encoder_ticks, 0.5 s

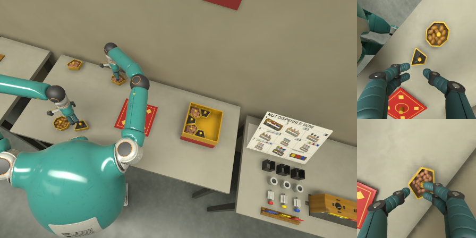R joints 112 42 -97 54 110 -80 23, 636 -171 79, -1 -1 -100, 99 16 -1, 26, tips 0 -22 145, 12 22 146, -12 21 147. L joints 133 53 -93 128 -68 71 116, 324 48 156, 0 0 -100, 94 35 0, 26, tips 0 22 146, 12 -21 146, -12 -21 147. Torso joints 441. Base. Camera -206 -286 1208, 40 -19 -89, -15 -98 14
3320,2523,949,2659,3298,1134,2314,26,0,-22,145,12,22,146,-12,21,147,3561,2655,991,3500,1277,2853,3372,26,0,22,146,12,-21,146,-12,-21,147,441,0,0,2048

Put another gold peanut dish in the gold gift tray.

3298,2493,954,2582,3292,1135,2267,26,0,-22,145,12,22,146,-12,21,146,3562,2651,994,3505,1274,2848,3377,26,0,23,146,12,-21,146,-12,-21,146,442,0,0,2048
